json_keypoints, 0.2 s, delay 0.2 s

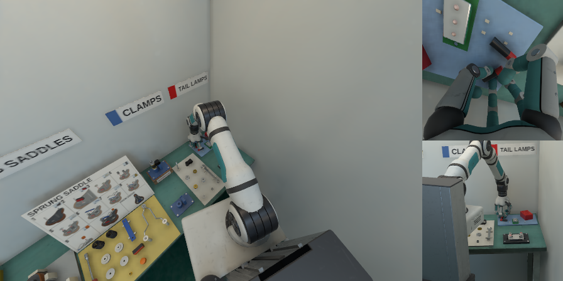R 692 -1 876, 1 0 -100, 16 99 0, 16, tips 0 -12 147, 26 -9 108, 11 15 148, -10 14 148, -26 -9 109. Base. Camera 13 157 1738, 60 -25 -76, -39 -92 0
{"arm": {"points": [691.2, -1.3, 995.7, 689.0, -18.8, 875.6, 694.7, 16.6, 875.7], "thumb": [0.0, -11.8, 146.6], "index": [25.8, -8.7, 108.3], "middle": [10.8, 14.6, 147.6], "ring": [-10.2, 14.5, 147.7], "little": [-25.7, -8.8, 108.6]}, "base": [0.0, 0.0, 0.000]}

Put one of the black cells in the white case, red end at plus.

{"arm": {"points": [691.3, -1.6, 997.7, 689.1, -17.7, 877.7, 694.3, 14.2, 877.7], "thumb": [0.0, -9.6, 145.6], "index": [26.3, -8.6, 108.2], "middle": [10.2, 13.4, 146.9], "ring": [-10.1, 13.2, 146.8], "little": [-25.6, -8.3, 108.9]}, "base": [0.0, 0.2, 0.000]}
